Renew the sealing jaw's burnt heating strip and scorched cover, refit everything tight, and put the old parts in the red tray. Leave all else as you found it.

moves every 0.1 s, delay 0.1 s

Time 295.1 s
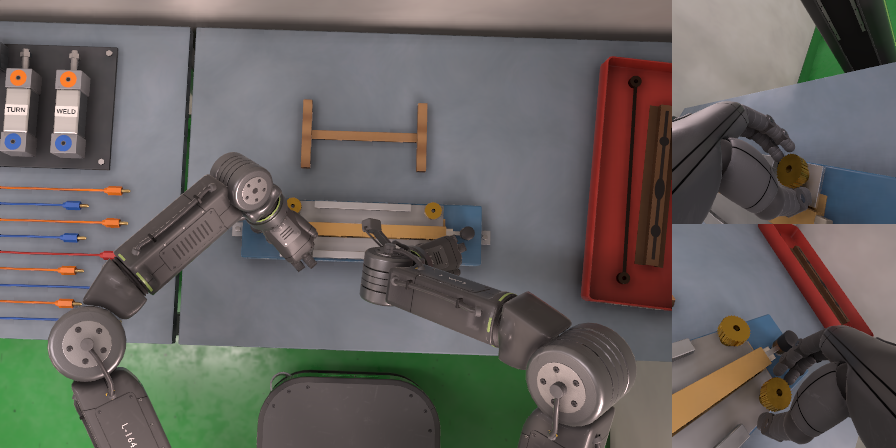C584 R537792270499600500594501533036t512515604i520563605m506564605r492534553l482533549e567704230 L480792272501600499430501572035t513484604i520437605m505437605r491466554l482467547e419733236

R501497499500436500500r500500502 L500497499500435501500l500500501
R500498497500426500500t500501500i500498500m500498500r500500502e564508484 L500497498501425500500t499499500i499502500m500502500l500500503e459475466
R499500496500426500500t500505500i500495500m500495500e583533486 L500498498501426499500t499496500i499506500m500505500
R500501498501429500500m500495500e590552485 L502500499501430498500e485461474
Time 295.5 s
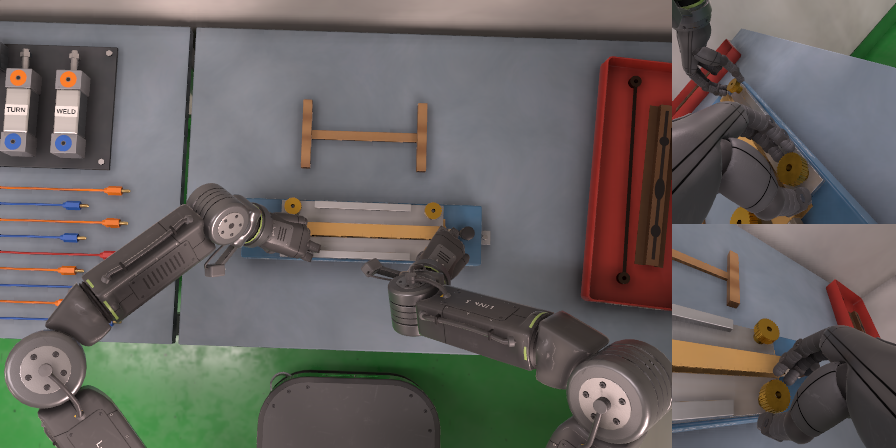C584 R537791270500600498552502585034t512516604i520562605m506563605r492534555l482533550e578701226 L479791272498600500401498511033t513484604i520438605m505438605r492466555l482467549e408729229

R502501500502441501500t500504500i500495500m500495500e575549482 L503500499501441497500t500496500i500506500m500505500
R503500500502462501500t500504500i500495500m500500499 L502499498500462497500t500497501i500500499m501500500
R502500500502481501500m500501500 Lt500497501i500498500m500498500l501500500e504483495
Rt500503499i499497499m500497499 Lt502486497i499508498m500507498r500500499l501500499
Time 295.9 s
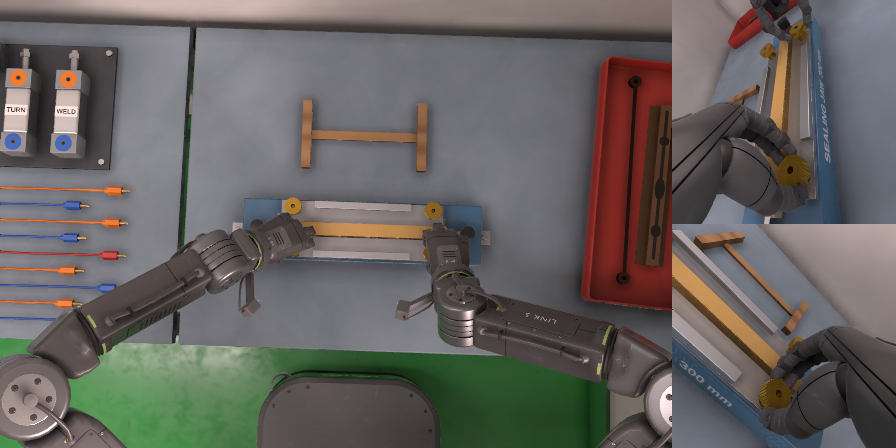C584 R538792270500600499494501600025t512520604i521557606m505559605r492534556l482533550e602715221 L480792272500600500412500452026t512481605i520442605m505442605r492466555l482467550e406715222

R499500500500506500500t502522492i498487496m499487496r500500498l500500499 L500499499500506500500t504468486i498519494m499517493r500500498l501500498e490521502
R500499499500526500500t505538481i497479492m499479491l501500498 L501500500500526500500t507457473i497526489m499524488r500500497e483550507
R500499499500547500500t507543475i496477490m499479489r500500497e462489522 L500500500500546500500t506460477i497522491m499520490l500500498
R500500499500563500500t507536482i496482493m499483492l501501498e437472524 L499499499500563500500t504461479i497520492m500519491r500500498l500500498
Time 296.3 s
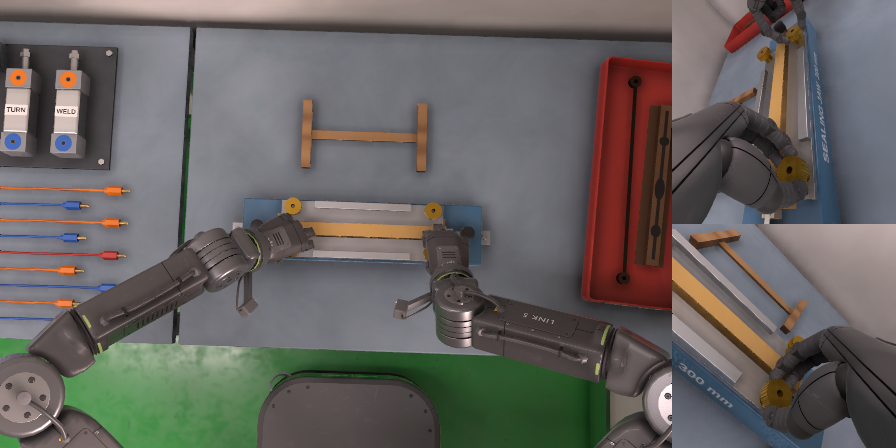C584 R537792270499600499505501600020t510523603i521554605m506556604r492534554l482533549e602716222 L480792272499600500407499463019t515477604i520446605m504446604r492466553l482467549e404719222

R501500499500572499500t510533484r500500498l501500498e414457519 L499499499500573499500t500466483i498520493m502516493r500500498
R502499498500577499500t513534483r500500498l500500498e407459513 L500499498499578498500t495471487i500520494m503513495r500500498l501500498e540528534
R502498498501577499500t512527489i500486495m500487495e418476511 L501499495498578498500t494479492i499516496m501510496l500500499e552510535
R500497498501558499500t507510498i498495499m501496499r500501500l500501500 L501499494498559498500t494492498i498507499m500503499r500499500e545498526
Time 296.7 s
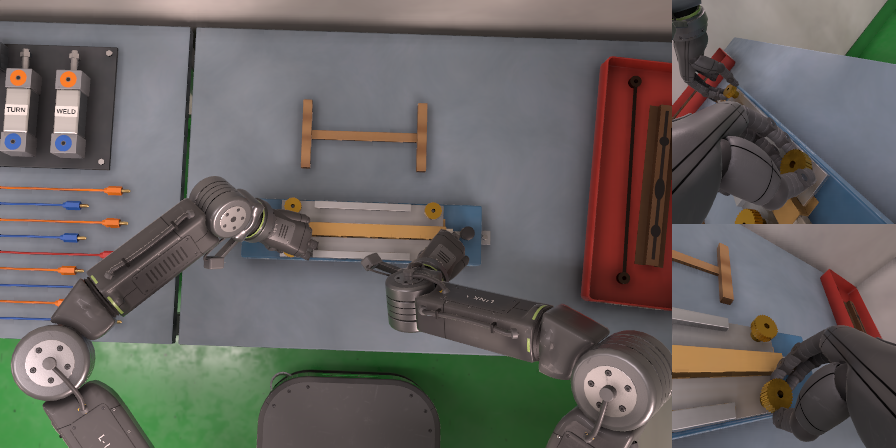C584 R538792270499600499575502566016t503525602i520554605m504553603r492534551l483533546e580705228 L480792273499600501408499539017t525474603i520441606m503448604r492467551l482467546e408734230

R498497499501534499500t502497501i498501500m501505502r500500501l500500501 L500498494498535499500t496501500i498501499m500498500r500500501l500500501e531493516
Rt504497501i498502500m500505501 Lt497502500i499500499m500495501e514495506
Rt504496501i498503500m500505501 Lt497502500i499499499m500493501
Rt503497501i499502500m500504500 L499498497500502500500t499502500i500497500m500496500
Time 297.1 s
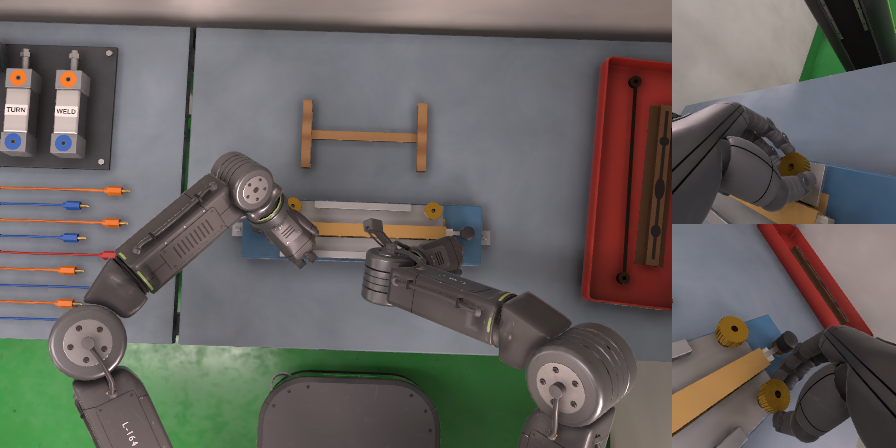C584 R538792270499600500595500532022t503523603i518557605m505557605r492534552l482533547e567703229 L480792272500600499430501572021t523477603i518441605m502446605r492467552l482467547e419733236

Rt502494501i499504500m500505500r500500501 Lt499505500i500495500m501495500r500500501
Rt504493501i501506500m500506500r500500502l500500501 Lt495507501i501496500m501493500r500500502l500500501
Rt506495501i502506500m500503501 Lt493506501i501499500m503493500
R500500499t506498501i502502500r500500502l500500501 Lt493503501m502497500r500500502l500500501
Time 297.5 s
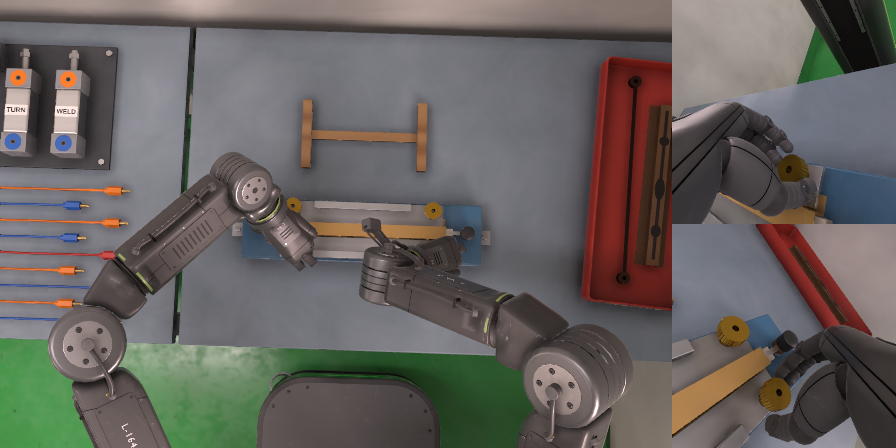C584 R537792270500600500595500531034t507516604i518563605m505563605r492534553l482533548e566703230 L480792272500600499431501573032t519482604i519436605m503439605r492467553l482467548e419733236

Ri501499500m500499500l500500501 Li501501500l500500501
Ri501498500l500500501 Lt497500500m501500500l500500501
Rt501500500l500500501 Lt498500500r500500501l500500501
Rt501500500r500500501
Rl500500501 Ll501500501
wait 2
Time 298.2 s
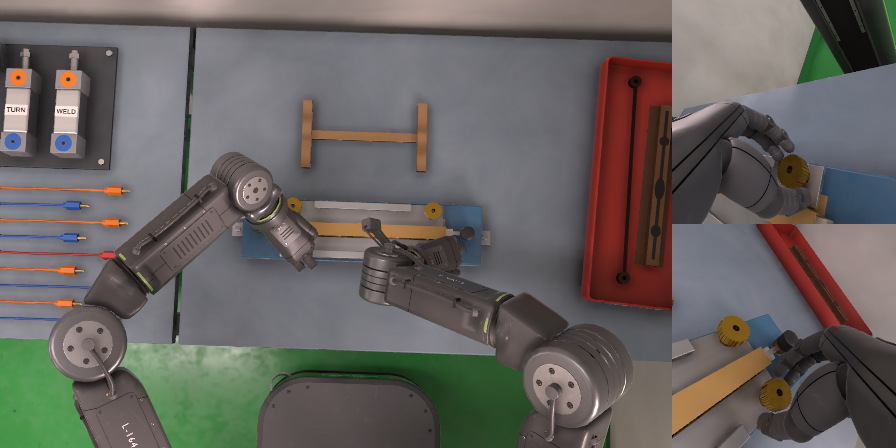C584 R537792270500600500595500531035t512515605i520563605m505563605r492534556l482533550e566703230 L480791272500600499431501573035t513484605i520437605m505437605r492467555l482467550e419733236

R501487499500499500500t500497500i500503500m500504500e500492495 L500488499t500504500i500496500m500497501e502490499
R502476498500496500500m500503500e501482488 L499476498500497500500t500503500i500497500e500479496
R507468495500485500500t500492500i500508500m500508500e512474480 L494468495501486500500t500508500i500492500m500492500e487473487
R513467491500470500500t500488500i500512500m500511500e529472473 L487467492500471500500t500512500i500488500m500488500e470474476
R520469487500454500500t500484500i500516500m500516500e550475465 L480470488500455500500t500516500i500484500m500484500e452482464
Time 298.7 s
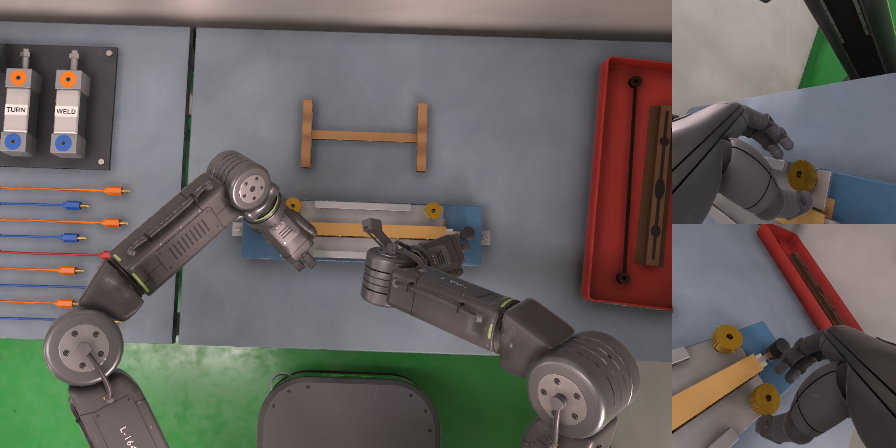C584 R538786270500600500593500536043t512512605i520567605m505567605r492534556l482533550e567698226 L479786272500600499428501570043t513488605i520433605m505433606r492467555l482467550e418728235

R525472484500442500500t500483499i500514500m500517500e571484458 L474472486500444500500t500518499i500484499m500483500e442488453
R527475482500435500500t501487498i500510499m500513500e596509455 L472474484500438500500i500489499m500487500e441494445
R528476480500432500500i500507499e614541453 L472474483500436500500t500507499i500494499e446495441
R529476481501431500500m500503500e616570449 L472474483500435499500e454498441
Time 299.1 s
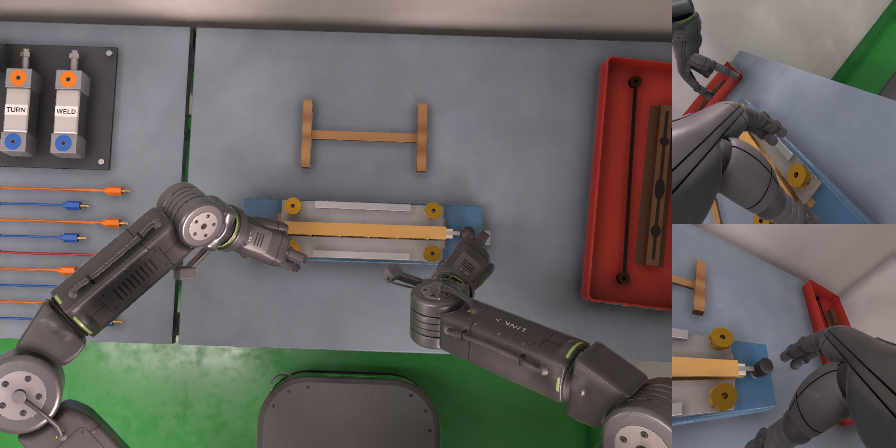C584 R545777266499600499558501582081t512492604i520585605m505587605r492534556l482533550e588692214 L471777268499600500402499520081t512508604i520413605m505413606r492467555l482467550e401722221

R531475482502432500500t500499500e601584445 L473475484500435499500e462501444
R531476484502436500500e574575445 L474476484500438498500e471507453
R528479485502442500500 L477478486500444498500
R521484489502456500500 L482484490500457499500
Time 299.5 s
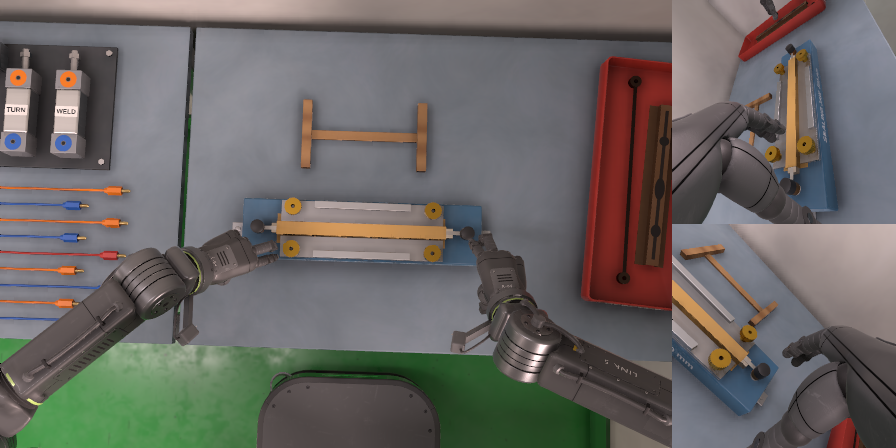C584 R554769260500600499484501599081t513489603i520589604m505589605r492534556l482533550e622715197 L462769263499600500413500450081t513510603i520411604m505410606r492467555l482467550e387722202

R513489493501471500500 L488489494500472499500
R507494497501484500500 L493494498500485500500
R503497499500493500500
L499499499
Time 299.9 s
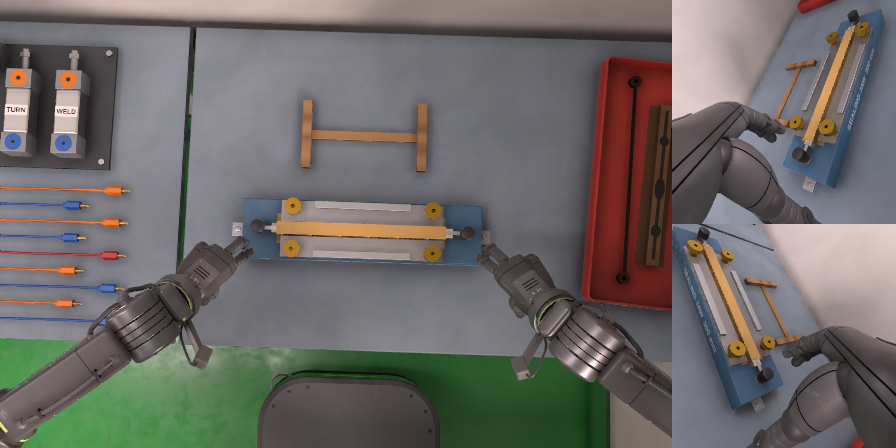C584 R560765257500600500447500585081t513490603i520589604m505589605r492534556l482533550e629725188 L458765260501600501439501421081t513510603i520411604m505410606r492467555l482467550e384723195

hold
hold
hold
hold
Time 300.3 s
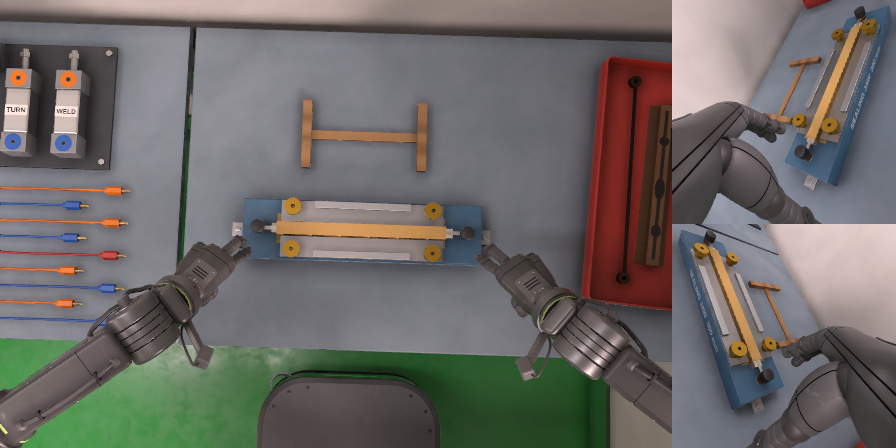C584 R560764257500600500445500583081t513490603i520589604m505589605r492534556l482533550e629725188 L457764260500600501441501420081t513510603i520411604m505410606r492467555l482467550e384723195

hold
hold
hold
hold
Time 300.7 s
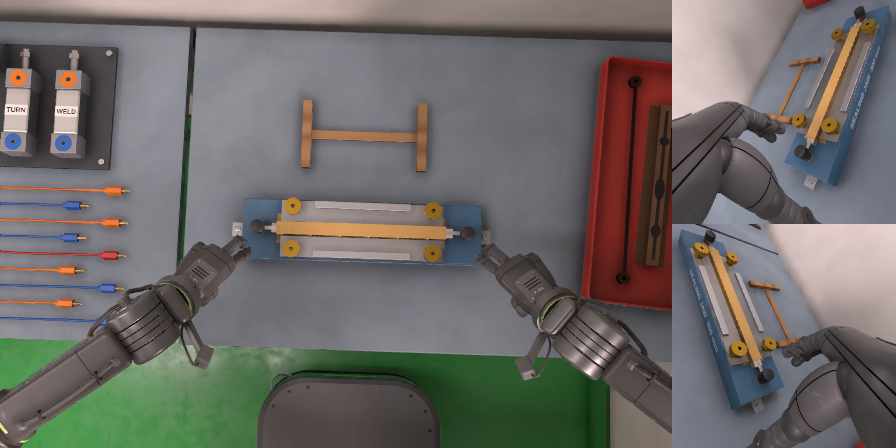C584 R560765257500600500445500583081t513490603i520589604m505589605r492534556l482533550e629725188 L457764260500600501441501420081t513510603i520411604m505410606r492467555l482467550e384723195

hold
hold
hold
hold
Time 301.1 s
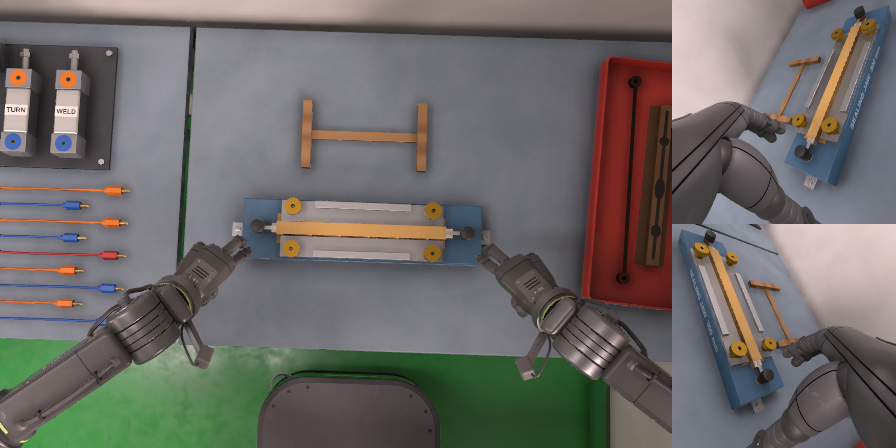C584 R560765257500600500445500583081t513490603i520589604m505589605r492534556l482533550e629725188 L457764260500600501441501420081t513510603i520411604m505410606r492467555l482467550e384723195

done
